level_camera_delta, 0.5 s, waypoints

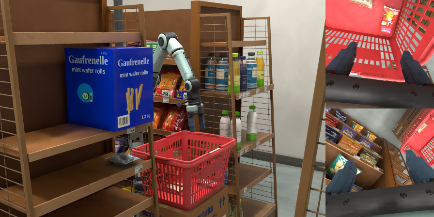R -314 45 1963, 0 100 0, 99 0 14, 94. L 177 471 1948, 12 99 -9, 60 0 80, 84. Camera 1295, 0 18 98, 100 1 0

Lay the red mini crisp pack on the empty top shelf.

R500500500 L512700511499497499500
